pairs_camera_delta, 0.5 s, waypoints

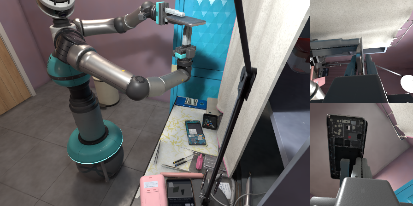R 128 -312 662, -1 -80 -60, 85 -32 42, 1. L 96 -312 644, 56 50 -66, 0 -79 -61, 18. Camera 1246, -1 -80 -60

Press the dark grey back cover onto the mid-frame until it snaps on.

R: position x=+0 y=+0 z=+0 grip=-1 | L: position x=-5 y=+0 z=+9 rotation rx=+0.8 ry=-0.5 rz=+0.7
